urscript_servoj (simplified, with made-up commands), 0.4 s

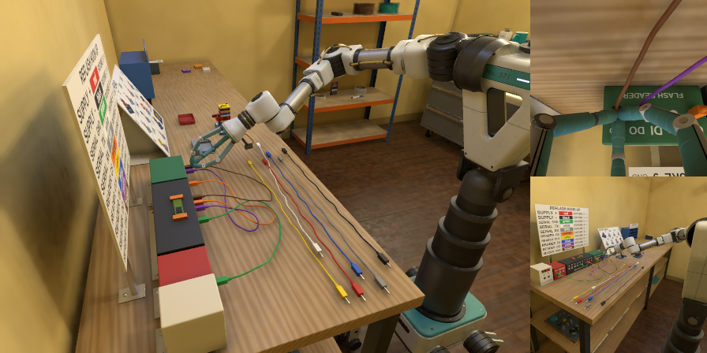R joints 69 70 -91 100 17 -32 16, 751 -425 59, 82 -1 -57, 29 86 42, 0, tips 0 -8 199, 7 1 200, -3 1 199. Torso joints 316. Base. Camera 836 505 567, -28 -80 -53, -94 33 0
servoj([1.1993, 1.2232, -1.5881, 1.7489, 0.2935, -0.5526, 0.2810])
rq_move(255)
set_thumb([0.000, -0.008, 0.199])
set_index([0.007, 0.001, 0.200])
set_middle([-0.003, 0.001, 0.199])
set_torso([0.316])
set_base([0.000, 0.000, 0.0000])

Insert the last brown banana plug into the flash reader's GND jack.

servoj([1.1894, 1.2239, -1.5786, 1.7485, 0.2717, -0.5489, 0.2951])
rq_move(254)
set_thumb([0.000, -0.007, 0.198])
set_index([0.003, 0.002, 0.198])
set_middle([-0.004, 0.002, 0.198])
set_base([0.000, 0.000, 0.0002])
